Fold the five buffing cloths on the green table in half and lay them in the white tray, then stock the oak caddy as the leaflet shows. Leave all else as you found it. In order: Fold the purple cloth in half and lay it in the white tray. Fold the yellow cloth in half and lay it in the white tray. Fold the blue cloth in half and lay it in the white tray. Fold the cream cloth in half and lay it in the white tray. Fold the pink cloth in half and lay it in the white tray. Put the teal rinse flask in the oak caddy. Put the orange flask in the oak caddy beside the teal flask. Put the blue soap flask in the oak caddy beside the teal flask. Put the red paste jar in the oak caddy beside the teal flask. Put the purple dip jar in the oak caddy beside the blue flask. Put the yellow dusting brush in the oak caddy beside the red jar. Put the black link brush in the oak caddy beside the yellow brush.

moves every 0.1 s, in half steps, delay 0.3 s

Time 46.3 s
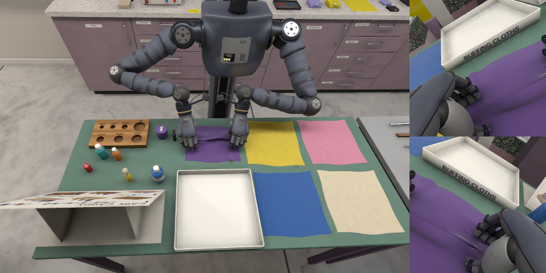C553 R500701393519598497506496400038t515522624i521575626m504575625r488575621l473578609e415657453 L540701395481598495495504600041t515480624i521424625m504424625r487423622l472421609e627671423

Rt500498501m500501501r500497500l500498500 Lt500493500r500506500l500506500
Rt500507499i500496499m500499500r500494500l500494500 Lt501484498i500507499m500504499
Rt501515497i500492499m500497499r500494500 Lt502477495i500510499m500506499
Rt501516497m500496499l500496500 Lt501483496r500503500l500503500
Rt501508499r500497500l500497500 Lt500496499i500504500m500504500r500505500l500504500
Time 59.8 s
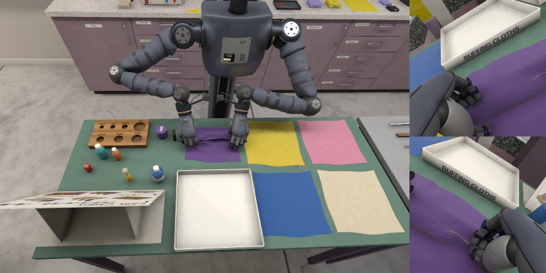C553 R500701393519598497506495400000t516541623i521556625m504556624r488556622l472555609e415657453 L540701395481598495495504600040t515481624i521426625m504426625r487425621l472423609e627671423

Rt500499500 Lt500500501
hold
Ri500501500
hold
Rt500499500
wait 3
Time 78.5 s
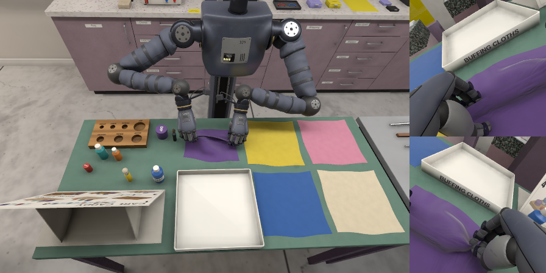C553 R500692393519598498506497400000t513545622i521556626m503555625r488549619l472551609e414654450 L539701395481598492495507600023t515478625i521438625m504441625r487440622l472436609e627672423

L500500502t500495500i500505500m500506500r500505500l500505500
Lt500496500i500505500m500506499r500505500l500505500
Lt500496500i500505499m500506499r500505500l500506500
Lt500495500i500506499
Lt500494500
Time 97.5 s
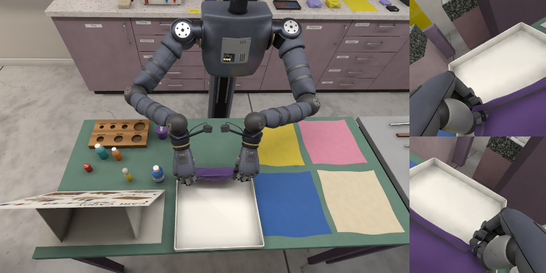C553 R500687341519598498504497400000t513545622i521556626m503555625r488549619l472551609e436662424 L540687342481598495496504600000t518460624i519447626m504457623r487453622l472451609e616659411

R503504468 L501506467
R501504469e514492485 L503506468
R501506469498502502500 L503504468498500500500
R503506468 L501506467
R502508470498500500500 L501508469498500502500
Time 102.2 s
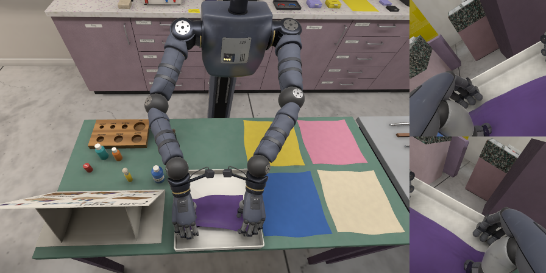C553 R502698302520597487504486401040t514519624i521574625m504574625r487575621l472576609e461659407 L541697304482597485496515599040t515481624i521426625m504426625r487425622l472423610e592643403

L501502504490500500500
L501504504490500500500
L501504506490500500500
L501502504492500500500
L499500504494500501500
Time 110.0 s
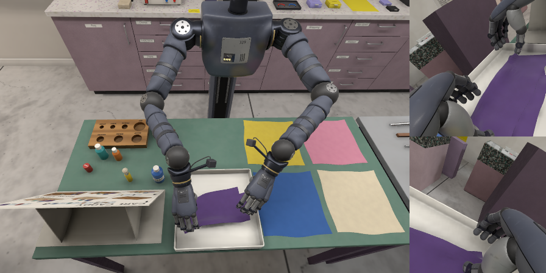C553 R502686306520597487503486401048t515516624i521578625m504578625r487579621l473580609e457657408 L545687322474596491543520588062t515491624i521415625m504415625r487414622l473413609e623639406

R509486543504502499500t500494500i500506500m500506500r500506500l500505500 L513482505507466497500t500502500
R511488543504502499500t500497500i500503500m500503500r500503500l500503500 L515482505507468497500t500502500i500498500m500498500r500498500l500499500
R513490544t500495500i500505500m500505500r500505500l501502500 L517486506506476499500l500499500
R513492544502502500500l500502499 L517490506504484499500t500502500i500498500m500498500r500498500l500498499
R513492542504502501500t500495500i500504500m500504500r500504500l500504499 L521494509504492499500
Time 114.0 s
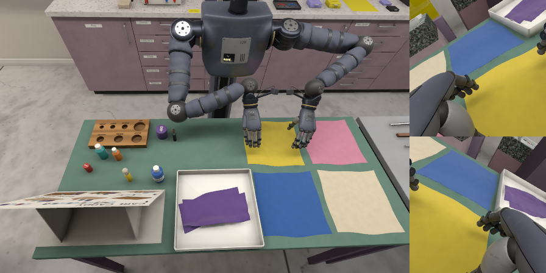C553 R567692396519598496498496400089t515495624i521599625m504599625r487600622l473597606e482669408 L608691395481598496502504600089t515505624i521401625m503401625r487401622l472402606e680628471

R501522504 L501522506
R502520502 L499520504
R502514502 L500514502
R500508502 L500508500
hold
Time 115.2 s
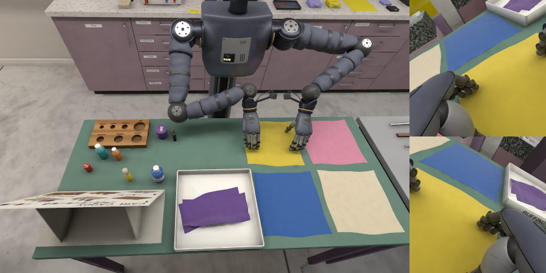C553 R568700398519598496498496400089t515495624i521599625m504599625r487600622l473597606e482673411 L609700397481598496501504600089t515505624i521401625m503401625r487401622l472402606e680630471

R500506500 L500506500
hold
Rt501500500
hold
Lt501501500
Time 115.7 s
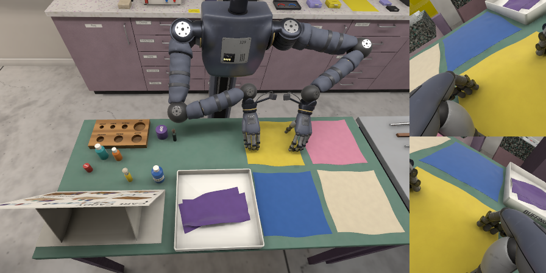C553 R568701398519598496499496400089t514495624i521599625m504599625r487600622l473597606e482673412 L608701397481598496502504600089t514505624i521401625m503401625r487401622l472402606e679630471

Rt501501500i500499500r500496500l499500500 Lt501500500m501501500r500502500l500501500
Rt500507501i500495501m500498500r500493500l499497501 Lt501493501i499504500m501503500r500506500l500504502
Rt501513502i500493501m500496500 Lt501486502i499507502m500504501
Rt501515502i500492501m500495500 Lt501481502i500509502m500505501r500504500
Rt501517502i500493501m500495501r500498500l500501500 Lt501480501i500508501m500505500r500502500
Rt501523500i500491500m500494500r500498500 Lt501472499i500511500m500506499
Rt500518500i500494500r500498500 L501506494t502467496i500513499m500508499r500502500l500501500
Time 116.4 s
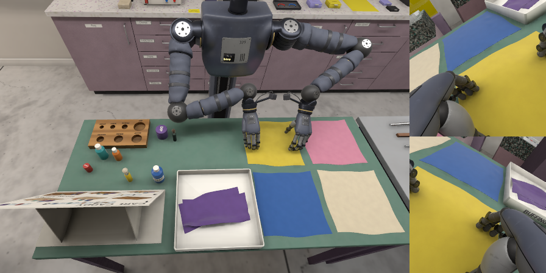C553 R568701399519598496499497400082t515498625i521593626m504597625r487593622l473591608e482673412 L608701398481598497502504600082t515502625i521405627m504404625r487406622l472406607e679630471

R499506494t501529497i500489500m500493500r500498500l500499500 Lt501471496i500512499m500508500r500504500l500503501
Rt501524496i500490499m500492500r500495500l500495501 L501506494498500500500t499517499i500491499m500497501r500501500l500501500
Rt499488498i500509499m500502500r500501500l500501500 Lt498530501r500499500
Rt498484499i500504499m500495500r500493500l500495501 Lt499515501i500500499m500505501r500510500l500507501
Rt499478500i500511499m500504500r500501500l500502500 Lt499516499i500500499m500502500r500503500l500502501
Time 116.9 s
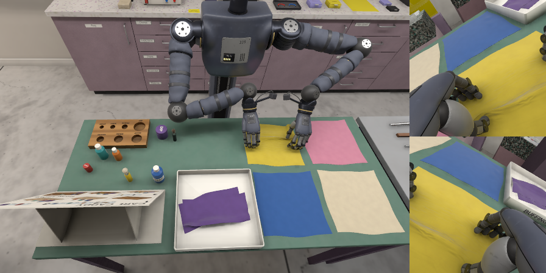C553 R569701399519598497499497400050t516519626i521580627m504588625r487590622l473591608e482673412 L608701397481598496502504600034t516468623i521423626m504415625r487410622l472408608e679630471

Ri500501499m500500501r500498500l500499500 Lt499513499l501502501
Rt499489500i500503500m500501500r500502500 Lt499515499l501500501
Rt499491500i500498500m500498500r500498500l500499500 L502504502498500500500t498511499i500501500m500500499r500501500l500501500
R500504502
R500504502498500500500t499500500i500496500m500496500r500497500l499500499 L501504504t499495500i500503500m500502500r500506500l500504500
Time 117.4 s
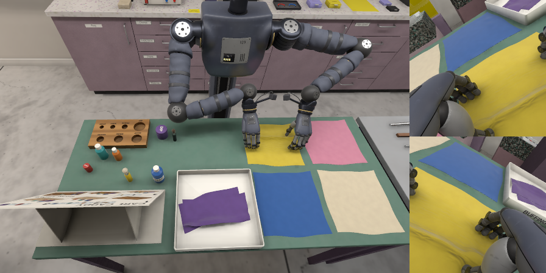C553 R568701398519598496498496400063t516509624i521587625m504587625r487587622l473589609e481673412 L608701397481598496502504600062t516491624i521414625m504413626r487413622l473411609e679630471

Rt500513500i500494500r500495500l499497499 Lt500479499i500509500m500504500l500504500
Rt501527497i500488499m500494499r500495500 Lt502465495i500516499m500508499
Rt502534494i500485499m500492499r500495500l500497499 Lt502461491i500518497m500511498r500504500l500504500
Rt499495500i500504500m500501500r500502500l500504499 Lt501477494i500514498m500512499r500509500l500509500
R500502500 Lt499497500i500506499m500509500r500512500l500512500
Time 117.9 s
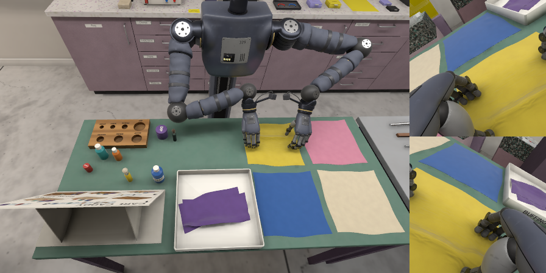C553 R568701398520598495499496400058t515510624i521582625m504583625r487583622l473583611e481673412 L608701398481598496502505600052t516485624i521420625m504416625r487418622l473416609e679630471

Rm500506501r500505500l500503500e501494496 Lt499508505i500501501m500506501r500513500l500511500
Rt499488501 Lt499510505m500504501r500511500l500508500
Rt500490500m500501500 Lt499508503r500509500l500506500
R500500500t500491500r500499500 L500500500500500500500m500502500r500508499l500505500
Rt500490500r500499500 Lt500501500i500501500m500502500r500503499
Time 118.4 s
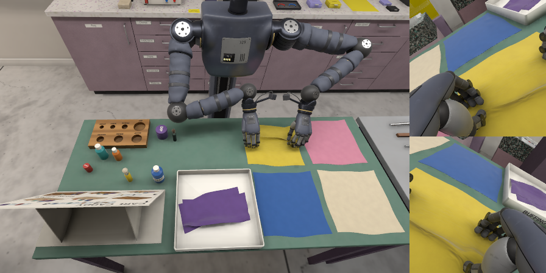C553 R568701398520598495498495400052t515516624i521583625m504583625r487584622l473586609e481673411 L608701397481598495502506600013t516461621i521435624m504431624r487429622l472429609e679630471

Lr500503499
Ll500501500
Lr500501500
Rt499495500i500504500m500504500r500504500l500504500
R500498502 L500496500t499507501i500494501m500495500r500493501l500494501
R500496502t499495500i500504500m500504500r500505500l500503499 L498492498502500500500t499509501i500495501m500496500r500494500l500493500
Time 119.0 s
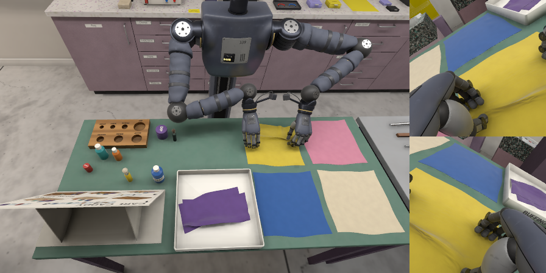C553 R568701398520598495498495400062t515506624i521583625m504584625r487584621l473586609e481672411 L609701397481598495502506600016t516466623i521436624m504434625r487436621l472436609e679630471

R500496502502500500500t500499500r500502500l500502500 L499492496t499519502i500485501m500487501r500486500l500487500
R498496500t500502500i500502500 L499494496t500522501i500481500m500483500r500482500l499480499
Rt500503500l501500500 L499494496m500485500l500483499
R500498500r500501500l501500500 L499496496502500500500t500501500i500501500m500501500r500500499l501499499
L499498494t500503500i500499500m500498500r500498499l501498500
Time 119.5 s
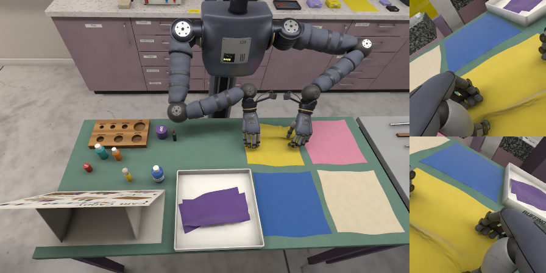C553 R568700398519598496498496400071t515502624i521588625m504588625r487589621l472590609e482672411 L608700396481598496502505600039t515480624i521425625m504425625r487425622l472425610e679630471

Rt500501500l500501500 L500500492t500501500m500499500r500499500l500499500
L500500492i500497500
L500500492m500499500
L499500494m500501500
L499500496t500499500
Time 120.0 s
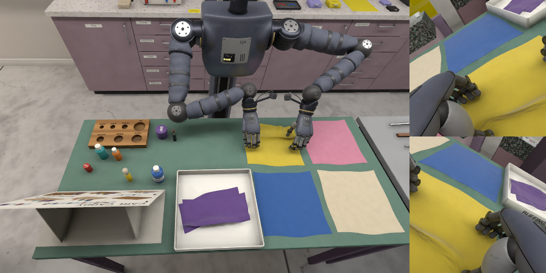C553 R568700398519598496498496400069t515504624i521589625m504588625r487590621l473591608e482672411 L608699395481598497502504600061t515491624i521415625m504415625r487415622l472413610e679630470

R500502500502500500500 L498502498
L500504500
R500504500 L500506500
R500506500 L500508500
R498506500 L500510500
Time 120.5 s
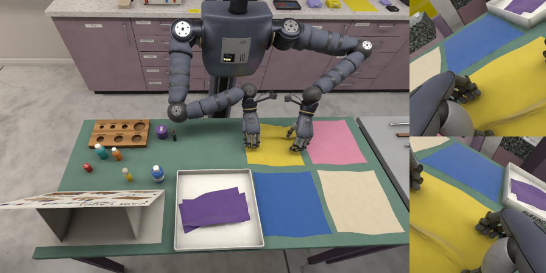C553 R568700398519598497498497400069t515504624i521589625m504588625r487590621l473591608e482672411 L608699393481598497502504600060t515491624i521415625m504416625r487415622l472413609e679631468

R498506500 L500508500
hold
hold
Rt500501500i500498500m499499500r500499500 Lt500499500i500501500m500501500r500501500l500501500
Rt500505500i500496500r500493500l500493501 L500504500t500497500i500502500r500506500l500506500
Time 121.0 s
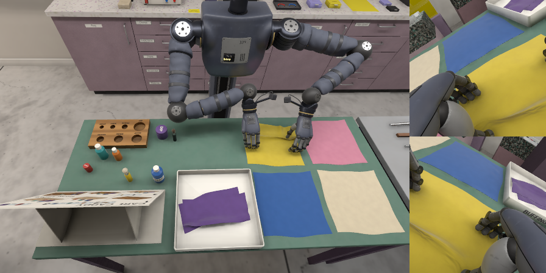C553 R568701398519598497498497400069t515505624i521589625m504588625r487590621l473591608e481673411 L608701393481598497502504600060t515491624i521415625m504416625r487415622l472413609e679631468

Rt501516499i500491500m500496500 Lt501485499i500507500m500504500
R500504500498500500500t502530497i500485500m500492500r500494500 Lt502470495i500515499m500508499r500505500l500504500
Rt503542490i500478497m500486498r500496500l499497500 L500504500t503458489i500521497m500512498r500504500l500503500
Ri500481497m500484498r500492500l499493500 Lt503468489i500520496m500515497r500507500l500507500
Rt501516494 L502502502498498500500t502484494m500512498r500507500l500508500
Rt499496502i499500500m500496500l500495500 Lt500503502i500501500m500504500r500507500l500505500
R500504502500500500500t498481507i500508502m500501501 Lt498519508i500493502m500498502
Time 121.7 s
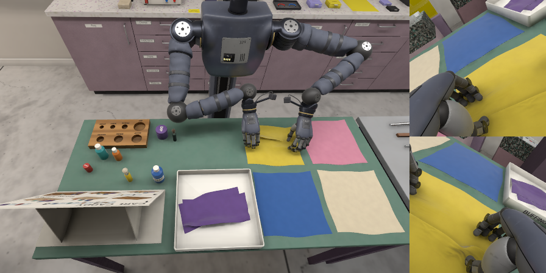C553 R568701398520598496499496400030t516532621i521572625m504583625r487582621l473584609e481673411 L608701393481598496502504600022t516463620i521431624m504423624r487421622l472420609e679631468

Rt498472508i500514503m500505502r500497500l500501500 L500502502t497527509i500489503m500495503r500503500l500499500
Rt498476505 L500502502500500502500t498523506i500490502
hold
Rm500502501 Lm500498500r500503499
Rt500494501r500498500 Lt500504501m500498500
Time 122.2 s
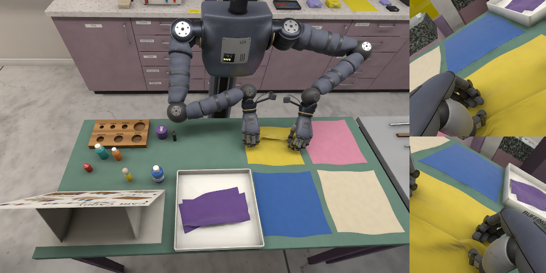C553 R568701398519598495499495400025t516531622i521570624m504573624r487579622l472577610e481673411 L608701393481598495501505600018t516465622i521434624m504431625r487425622l472427609e679631468

R500504502500500500500t500494501m500502501 Lt499505501m500497500
Rt500494501
R500504502t500494501m499502501 Lt499506501m499500500r500499500
Rt500493501r500501500 Lm500501500
Rm499502500 L500500498t500517500i500491500m500492500r500490500l501492500
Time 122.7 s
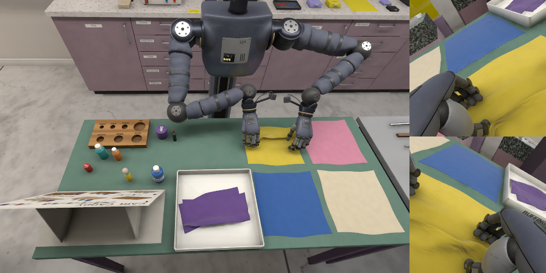C553 R568701398520598495498495400041t515520624i521576625m504575625r487576622l472578610e481673411 L608701393481598495501506600033t515475624i521428625m504427625r487428621l472426609e679631468

Rt499493501 L499494494t500525500i500486500m500486500r500486500l501486500
R500504500498500502500m500502500 L499488487500502500500t500518500i500493500m500493500r500493500l500493500
L500480484t500510500i500493500m500493500r500493500l500496500
R500504502498500502500m501499500 L501476486498502500500t500499500i500496500m500496500r500495500l500496499
R500504502496500501500 L500480490498504500500t500497500
R500502502 L499486496498506500500t500498500i500497500m500497500r500497500l501498500
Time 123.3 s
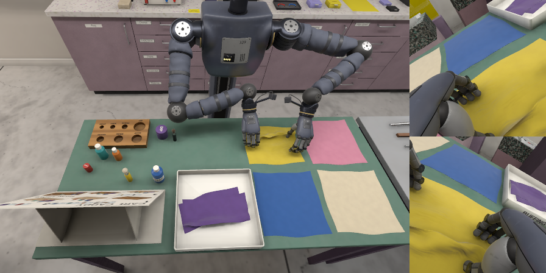C553 R568701397519598494498494400044t515517625i521576625m503578625r487577622l472578610e481672411 L608700391481598495502505600064t515497624i521417625m504417625r487417621l473415610e679631468

R500502502496500499500t499495500 L500490498498506500500l500499500
R500502502494500499500 L501494506498508500500t500504500i500495500m500495500r500495500l500496499
R499504504494500501500 L498496520498514502500l500495498
R499504504496500501500t499497500 L497498532498518502500t500507500i500493500m500493500r500493500l500493497
R499504504496500501500 L498500538496522501500t500506500i500494500m500494500r500494500l499494497
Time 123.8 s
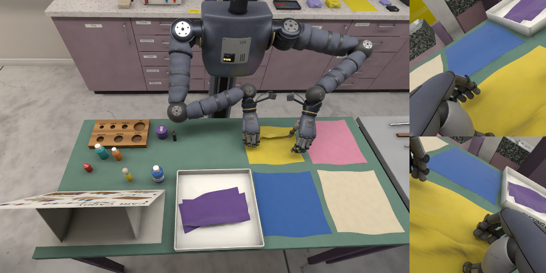C553 R568701397520598491498491400045t515516625i521576625m504577625r487577622l472578610e481672411 L608695390481598494507507600069t515495624i521412625m504412625r487411621l473410609e679630468

R500504502496500501500 L496500536496520501500t500506500i500494500m500493500r500494500l499493497
R500504502496500501500t499497500 L496500528498516502500i500496500m500496500
R500504502496500501500 L498502518500512500500t500502500
Rt499498500 L500506510500506500500
R500506502498500500500 L501508506500504500500
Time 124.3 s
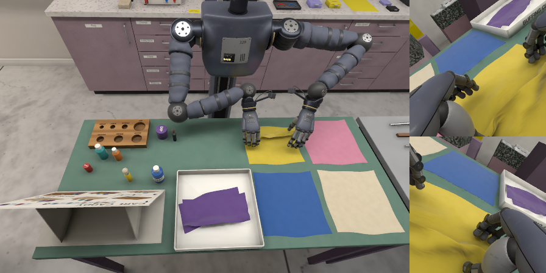C553 R568700397519597487498487401045t515516625i521576625m504577625r487577622l472578610e482673411 L607695398479598495524511597088t515505624i521402625m504402625r487401621l472403606e680627476

L499512504
R498506500498500502500 L500516502502502500500
R498506500 L500518502500502500500
Rt499498500 L500518500500502500500
L500514500
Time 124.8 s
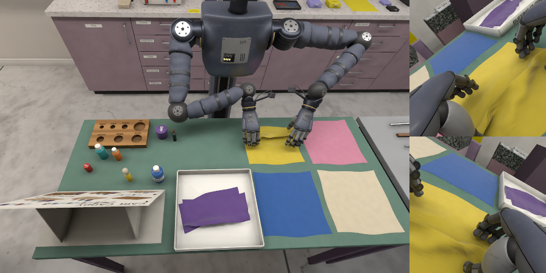C553 R568700398519597485498485401044t515517624i521576625m504577625r487577622l472578610e482673411 L607697401479598496529510595090t515506624i521400625m504401625r487401621l472400605e680627478

R500506500498500500500 L500508500
Rt499499500
hold
R498506500
Rt500499500
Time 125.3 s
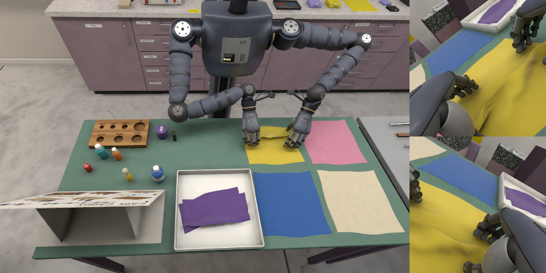C553 R568700398519597484498484401045t515516624i521576625m504577625r487577622l472578610e482673411 L607700401479598496530510595090t515506624i521400625m504401625r487401621l472400605e680628477

L500502500
R498506502 L500502502
R499506504 L501502506
R499506506 L500502510
R500506508 L499502512500502500500
R500504510 L499502514t501503500
R500504510t499496501 L499502514t502504500
R500504510t499495501 L499502514
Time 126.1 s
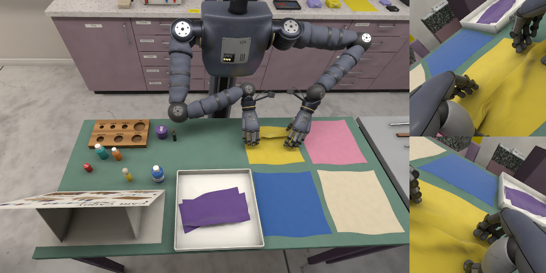C553 R568700398520597484498484401042t515519624i521576625m504577625r487577622l472578610e482673412 L607700402479598497530510595088t514503625i521400625m504401625r487401621l472400605e680627478

R500504510t499493501 L499502514t501503499
R497504512t499491501 L499502514500502502500t501503499
R497504512t499490501 L499502512
R500504510t499490501e502498498 L499502512
R500504510t498489501 L499502514t501505499
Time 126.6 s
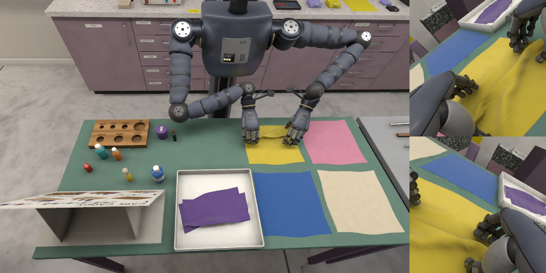C553 R568701401519597484498484401039t515522624i521576625m504577625r487577622l472578610e483674412 L607700406479598497531510594088t515504625i521400625m504401625r487401621l472400605e681626480

R500504510 L499502514498500500500
R499504512t498489501 L499502512t501504498
R499506512t499489501 L499502512500502500500
R500506510t499489500 L499502514
R499506512 L499502512
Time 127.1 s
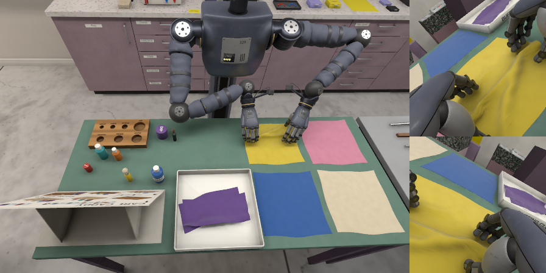C553 R568700403519597484498484401042t515520624i521576625m504577625r487577622l472578610e483674412 L607700409479598497532510594090t515505625i521400625m504401625r487401621l472400605e681625483

R499506512t499488500 L500500510t500502500
R500506510 L500500510
R500506508
Lt500501500
hold
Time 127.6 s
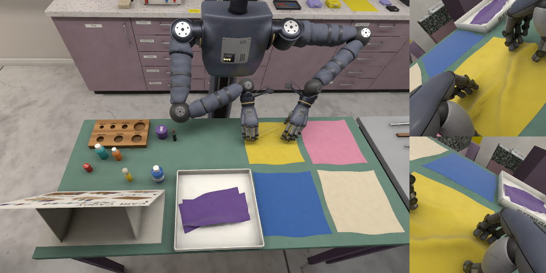C553 R568700404519597484498484401044t515517624i521576625m504577625r487577622l472578610e484674413 L606701412479598497533510594092t516507623i521400625m504401625r487401621l472400605e681624484

Rt498490500 Lt500500501
hold
R499504504t498488500i500502500m500501500r500501500l501502500 L502498502t500498500i500501500m500501500r500501500l500501501
R500500502 L503494505t499498500
R500494500502498500500t498487500i500503500m500503500r500503500l500503500 L503488507t499497500i500504500m500503500r500503500l500503501
R500490498 L503482505500498500500t500496501m500501500r500506500l500505502
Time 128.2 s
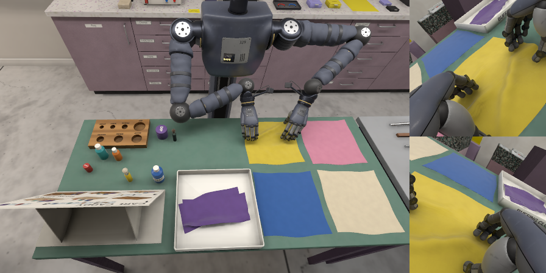C553 R568700405519597484498484401045t515517624i521576625m504577625r487577622l472578610e484674413 L606700412479598497533510594091t515507625i521401625m504401625r487401621l472400605e681624485

R499488496502500500500t501499500i500504500m500504500r500504500l500504500 L504484501500494500500t500486502i500508501m500504500r500506500
R499492494502500500500t502506500 L503490497500490500500t500497500i500503500m500504500r500503500l500502501
R502496492502498500500i500504500m500504500r500504500l500504500 L503496488500486500500t500495499i500504500m500505500r500505500l500503502
R502498492502498500500m500502500 L505500479500480500500t500504498i500502499m500505500
R500500492504498501500t501500500i500503500m500503500r500503500l500502500 L506502473500476500500t500495499i500504500m500505500r500505500l501506502
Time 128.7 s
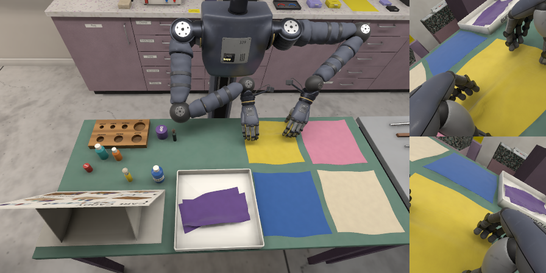C553 R568698405519597486499486401061t514505624i521580625m504581625r487581622l472583610e484674412 L607697413479598496530510595076t515497626i521407626m504404625r487407621l472406607e681622488

R500500490t500499500 L507502469498474500500t500497500i500505500m500505500r500504500
R502500490502500498500l500501500 L504502470498478500500t500495500m500505500
R502500492502498498500 L503504476500482500500t500494500i500503500m500502500
R501504494 L502506480500486500500t501482499i500509500m500504500l499498499
R500508492502500500500 L500510484500490500500t500497500i500502500m500502500
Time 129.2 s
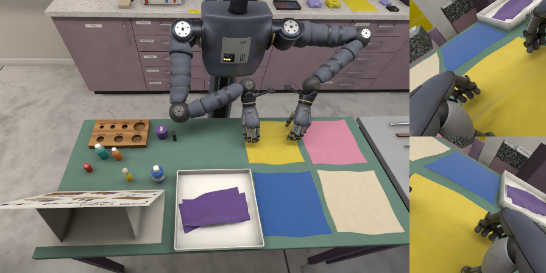C553 R568698402519598489500488401060t515509624i521584625m504585625r487585622l472587610e483673412 L609697406480598492510511599066t515494625i521413625m504412625r487413621l473414610e681625483

R500510492502500500500 L499512487502492500500t500504500i500498500m500501500l499497499
R502510492e495496497 L498512489m500499500
R502508492 L500508490500498498500l499497499
R500506492 L500506492l499496499
R499504494 L500506492l499497499
